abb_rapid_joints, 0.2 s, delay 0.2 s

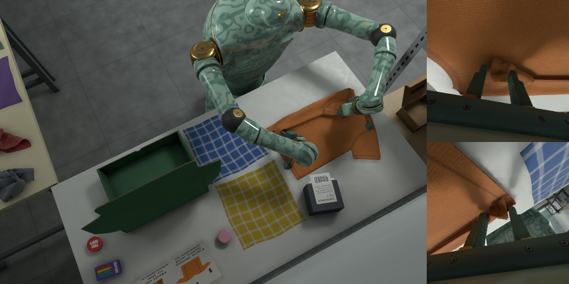R joints 116 10 -113 60 -94 141 -164, 511 -91 832, -74 -2 -67, -26 -91 31, 37. L joints 120 36 -102 86 154 -120 75, 551 203 837, -32 0 -95, -25 -97 9, 36. Torso joints 138. Base. Camera 938 -533 2210, -35 13 -93, 44 89 -5
T_ROB_R: MoveAbsJ [116.4,10.1,-113.0,59.8,-93.9,141.3,-163.8], vmax, fine, tool0;
T_ROB_R: g_MoveTo 36.9;
T_ROB_L: MoveAbsJ [120.1,35.7,-102.0,85.6,154.2,-120.1,74.7], vmax, fine, tool0;
T_ROB_L: g_MoveTo 36.4;
Set_torso [137.7];
Set_base [0.0,0.0,0.0];

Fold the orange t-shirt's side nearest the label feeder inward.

T_ROB_R: MoveAbsJ [118.7,11.3,-109.4,61.3,-96.3,133.3,-157.5], vmax, fine, tool0;
T_ROB_R: g_MoveTo 39.9;
T_ROB_L: MoveAbsJ [120.2,35.7,-99.7,84.9,146.7,-116.7,73.9], vmax, fine, tool0;
T_ROB_L: g_MoveTo 40.4;
Set_base [0.2,0.1,0.0];
